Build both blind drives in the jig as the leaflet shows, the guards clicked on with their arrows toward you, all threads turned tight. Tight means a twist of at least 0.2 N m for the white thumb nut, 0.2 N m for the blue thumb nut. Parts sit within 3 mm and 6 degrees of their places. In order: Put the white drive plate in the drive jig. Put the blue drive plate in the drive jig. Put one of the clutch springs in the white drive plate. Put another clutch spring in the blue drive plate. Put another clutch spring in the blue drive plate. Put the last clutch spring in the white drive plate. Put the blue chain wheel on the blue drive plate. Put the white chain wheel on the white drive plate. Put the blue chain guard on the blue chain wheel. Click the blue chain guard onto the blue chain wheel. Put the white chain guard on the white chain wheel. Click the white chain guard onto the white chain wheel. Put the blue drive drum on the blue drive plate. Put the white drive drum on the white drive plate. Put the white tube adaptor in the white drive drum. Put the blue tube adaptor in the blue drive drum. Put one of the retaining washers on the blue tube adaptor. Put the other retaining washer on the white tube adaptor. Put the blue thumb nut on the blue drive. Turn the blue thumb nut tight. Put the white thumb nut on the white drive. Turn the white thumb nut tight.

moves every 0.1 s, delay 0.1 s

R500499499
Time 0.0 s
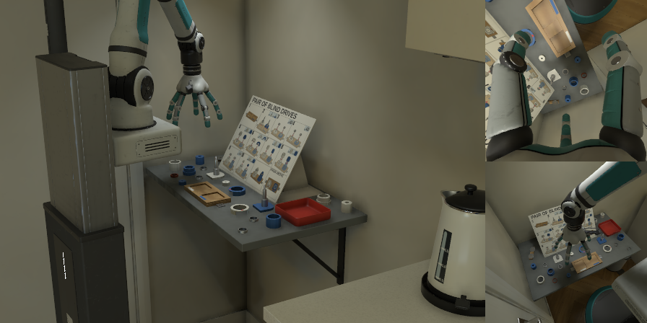C518 R457633787500600500443500582158t500410647i585472647m553573647r447573647l415472647e430502716

B501505500
B503516500
B505527500
B506528500
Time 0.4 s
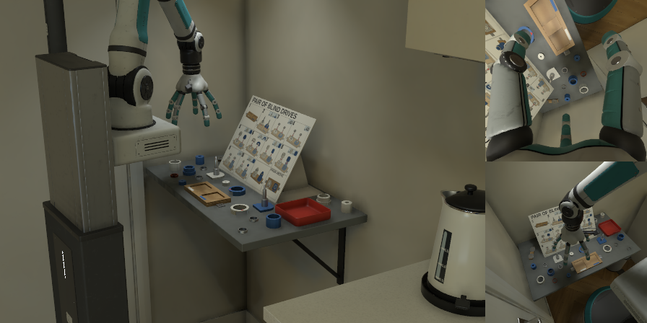C518 R454633794500600500443500582158t500410647i585472647m553573647r447573647l415472647e428502722

B504517500
R501499497
hold
hold
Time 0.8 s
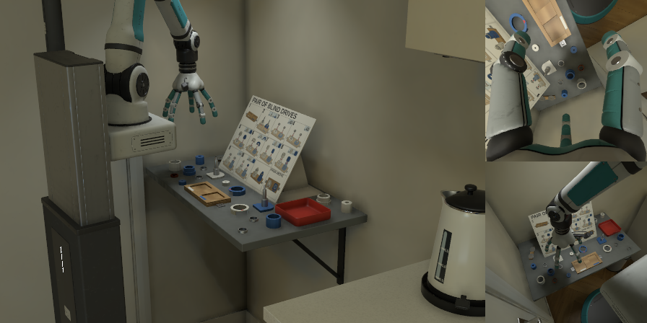C518 R453633796500600500443500582158t500410647i585472647m553573647r447573647l415472647e426502725

hold
hold
hold
hold
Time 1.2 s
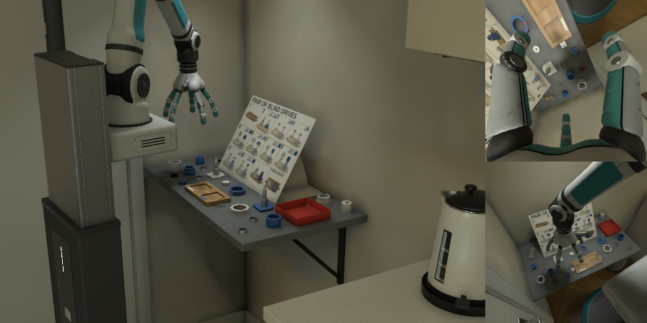C518 R453633797500600500443500582158t500410647i585472647m553573647r447573647l415472647e426502726

hold
hold
R502502501500502500500t500501500i499500500m499499500r501499500l501500500
R504506503500503500500t500504500i496501500m497496500r503496500l504501500
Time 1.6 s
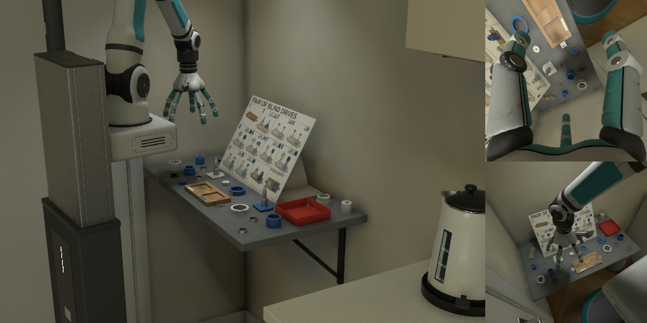C518 R453634797500600500444500583158t500410647i585472647m553573647r447573647l415472647e427502726

R505508503500504500500t500508500i493502500m496494500r504494500l507502500
R505508503500505500500t500510500i491503500m494492500r506492500l509503500
R507510506501506500500t500510500i490504500m494492500r506492500l510504500
R510514508501508500500t500508500i490504500m494491500r506491500l510504500
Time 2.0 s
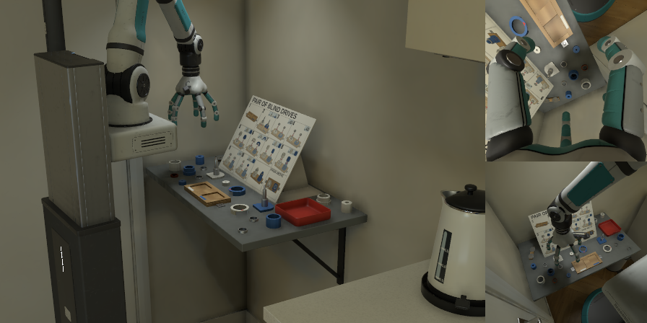C518 R455638799500600500450500587141t500421647i575475647m546564647r454564647l425475647e429504731

R512518509500510500500t500506500i490503500m494491500r506491500l510503500
R513519510500511500500t500505500i490503500m494491500r506491500l510503500
R513519510500511500500t500506500i490503500m493491500r507491500l510503500
R513519511501511499500t500507500i490503500m493491500r507491500l510503500
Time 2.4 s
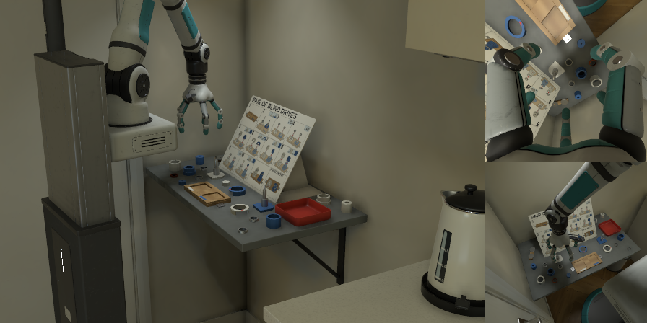C518 R461646804499600499464500593119t500429647i564479647m539553647r461553647l436479647e434509740

R513520511501511499500t500508500i490503500m493491500r507491500l510503500
R513520510500511500500t500508500i489503500m493491500r507491500l511503500
R513520511500511500500t500508500i489504500m493491500r507491500l511504500
R512519510501511500500t500509500i489504500m493491500r507491500l511504500
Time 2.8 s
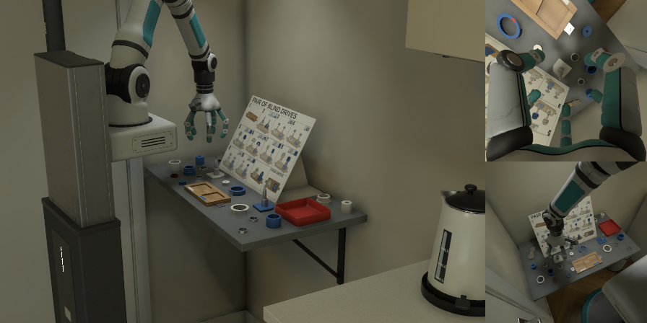C518 R467657810500600499482500598093t500440647i550484647m530542647r470542647l450484647e439515749

R510518509501510500500t500509500i489504500m493490500r507490500l511504500
R509517508500509499500t500509500i489504500m493490500r507490500l511504500
R509516507500508499500t500509500i488504500m493490500r507490500l512504500
R508515506501507500500t500510500i488504500m493490500r507490500l512504500
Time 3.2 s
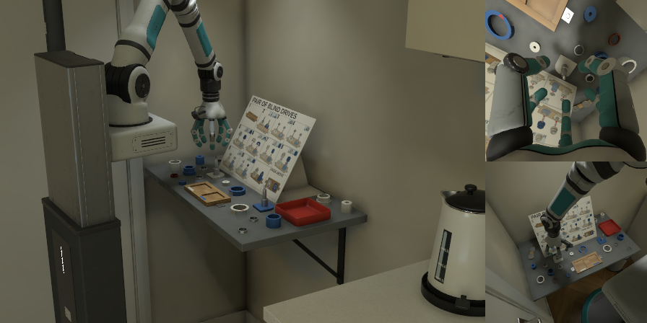C518 R471664814500600500495500600067t500451647i537488647m522531647r478531647l463488647e443522755

R506511504501505500500t500511500i488504500m493491500r507491500l512504500
R503507502t500512499i494502499m496495499r504495499l506502499
R501505500500501500500t500512499i495502499m497496499r503496499l505502499
R501504499500501500500t500511500
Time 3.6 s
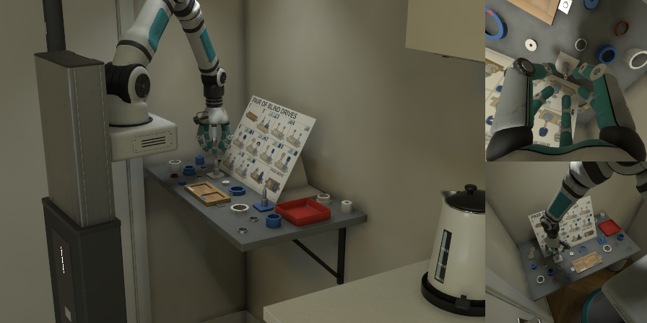C518 R473668815500600500499500600046t500465646i528491646m517524646r483524646l472491646e445525758

R501502500t500502499i494502498m497495498r503495498l506502498
R501501500t500511495i481506491m489484491r511484491l519506491
Rt500502500i500500501m501500500r500500501l500500501
Ri504498502m503504502r497504502l496498502
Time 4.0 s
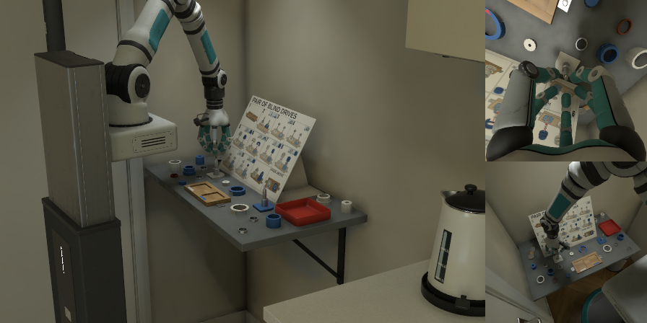C518 R473669815500600500500500600025t500473644i517495642m510514642r490514642l483495642e445526758

Rt500499503
R500499498500501500500
hold
hold
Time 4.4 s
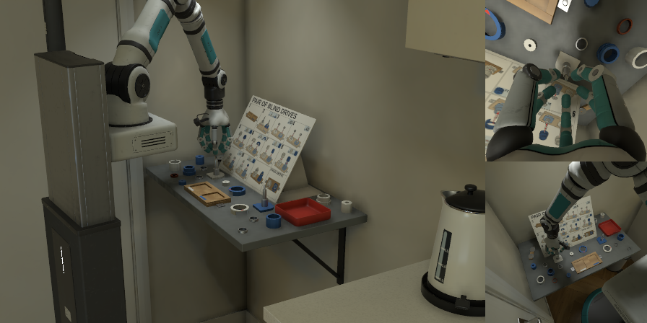C518 R473669815500600500500500600039t500472647i526491646m516522646r484522646l474491646e445526758

hold
R499499499
hold
R499498498
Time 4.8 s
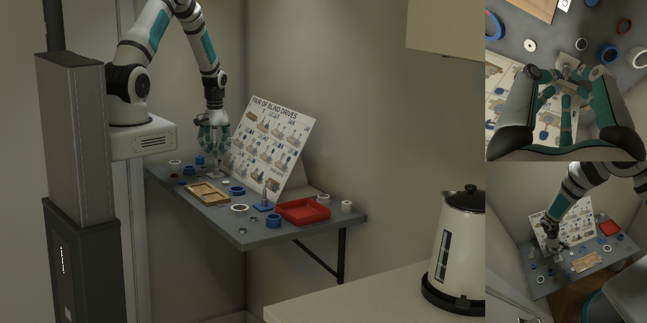C518 R473669815500600500500500600039t500472647i526491646m516522646r484522646l474491646e445526758

hold
hold
hold
R499508499
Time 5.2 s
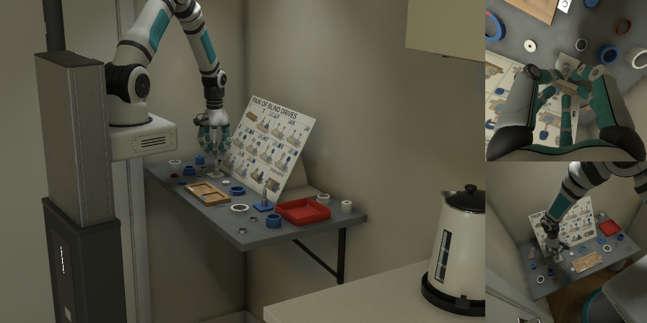C518 R473669815500600500500500600039t500472647i526491646m516522646r484522646l474491646e445525758

R499517499
R499525499
R500529499501499500500
R500531498
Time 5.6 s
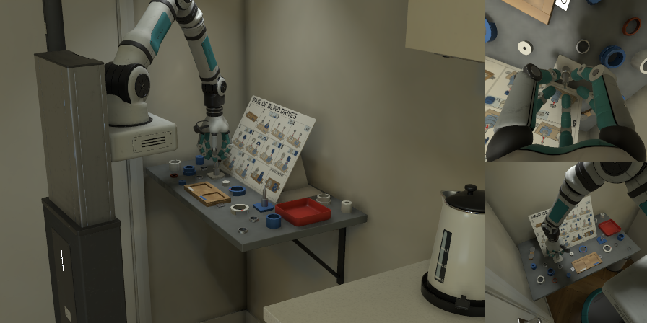C518 R473679815500600500500500600039t500472647i526491646m516522646r484522646l474491646e448532763

R500528498
R500521498
R499514498
R499506499
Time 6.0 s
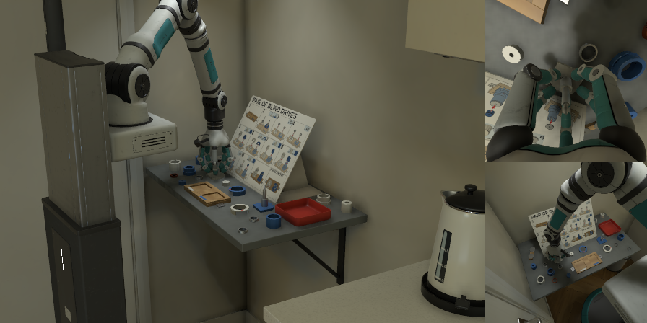C518 R473689815500600500500500600039t500472647i526491646m516522646r484522646l474491646e450538767

hold
hold
hold
hold
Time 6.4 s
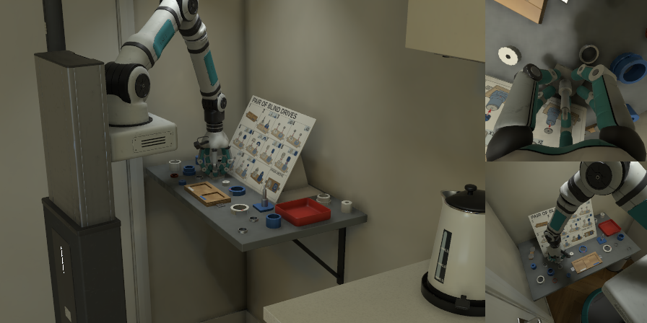C518 R473689815500600500500500600039t500472647i526491646m516522646r484522646l474491646e450539768

hold
R501499499
hold
hold
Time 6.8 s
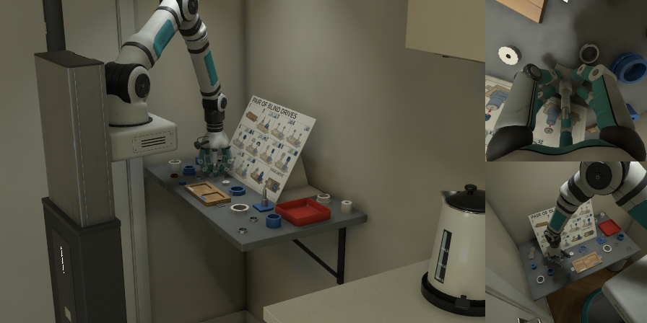C518 R473689815500600500500500600039t500472647i526491646m516522646r484522646l474491646e450539768

hold
Rt500504499i498501500m498498500r502498500l502501500
Rt500505500i496501500m497497500r503497500l504501500
Rt500505500r503497500
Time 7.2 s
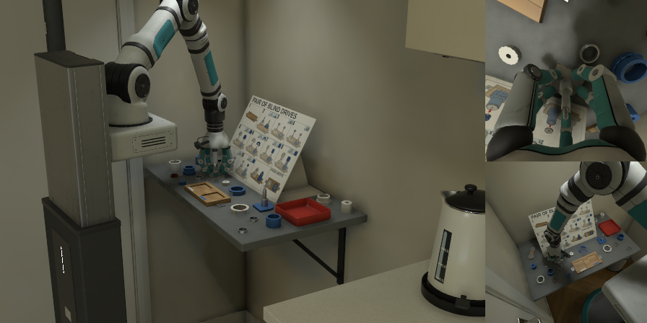C518 R473689815500600500500500600035t500475646i525492646m515521646r485521646l475492646e450539768

Rt500504500i496501500m498496500r502496500l504501500
Rt500505500i496502500m498496500r502496500l504502500
Rt500505500i496502500m498496500r502496500l504502500
Rt500505500i496502500m497496500r503496500l504502500
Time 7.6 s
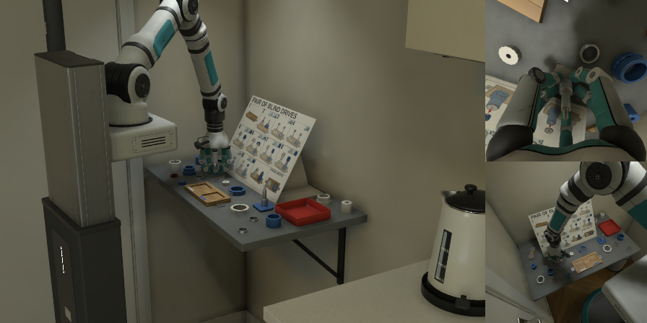C518 R473689815500600500500500600024t500481647i520494646m512517646r488517646l480494646e450539768

Rt500505500i496501500m497496500r503496500l504501500
Rt500505500i496501500m497496500r503496500l504501500
Rt500499500i495501500m497496500r500500499l505501500
R500499498t500499499i495501500m500500499r500500499l501500500
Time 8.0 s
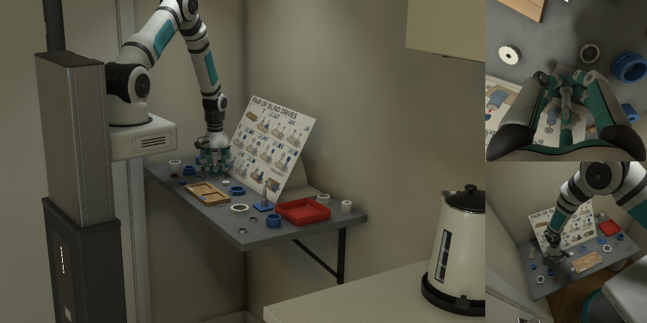C518 R473689815500600500500500600020t500483647i516495647m511514647r489516647l483494647e450539768

Rt500502499i499500500m499499499r501498499l501500499
Rt500509497i492503495m494492495r507491496l510503495
Rt500515493i484505489m488485490r512484490l518506489
Rt500518490i478507485m485480485r515480485l523508485
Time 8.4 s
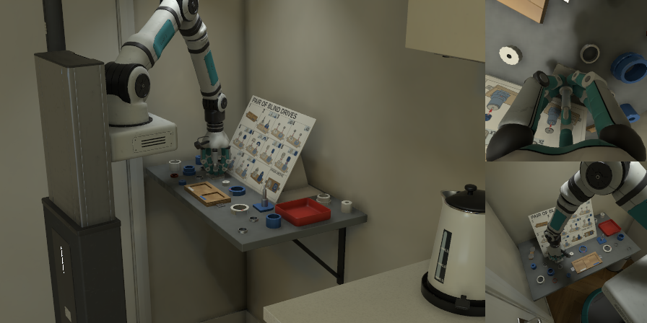C518 R473689815500600500500500600017t500485647i515495646m510513647r490515647l484495647e450539767

Ri479507486r514480485
R500495499
R500487499i480507487l521507486
R497480488
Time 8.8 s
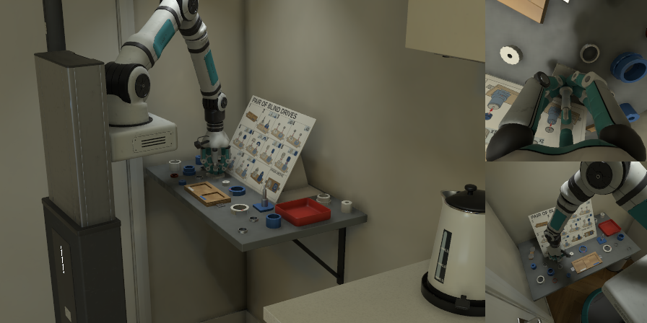C518 R473686815500600500500500600016t500485647i514495646m510513646r490514647l484495646e450537767

R491477469
R486480451
R483486441
R482492439
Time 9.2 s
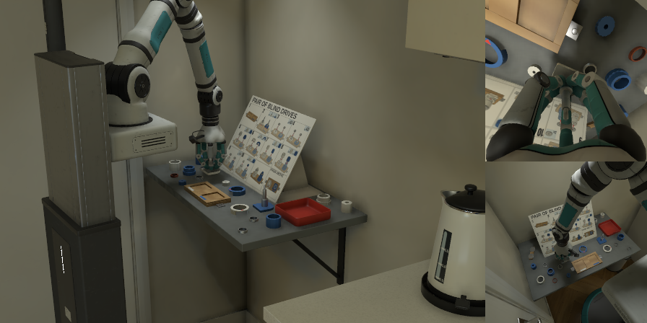C518 R467679794500600501500499600016t500485647i514495646m510513646r490514647l484495646e447525757

R483496443
R487499455
R492502472t500517490i481506488r513479485
R496504486
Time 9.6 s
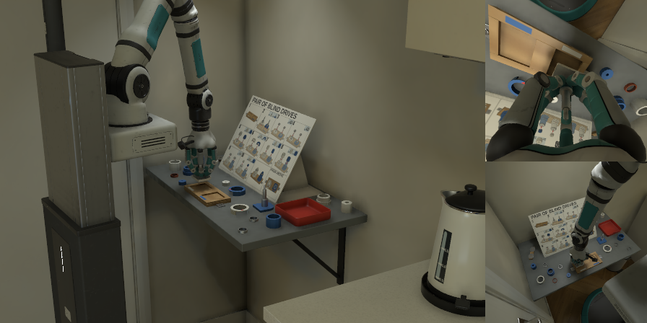C518 R462679778500600501500499600016t500485647i514495646m510513646r490514647l484495646e446519750

R498503493
hold
hold
R500499499
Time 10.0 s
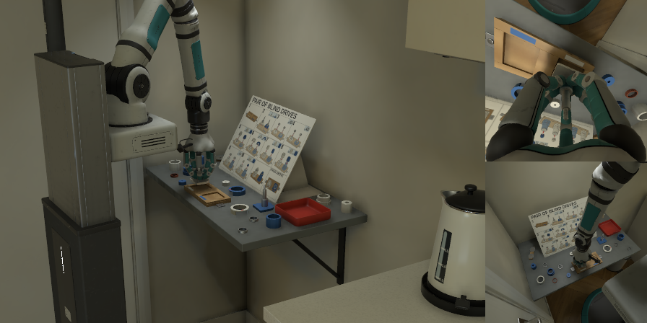C518 R462680777500600500500500600016t500485647i514495646m510513646r490514647l484495646e447520751

hold
hold
hold
hold
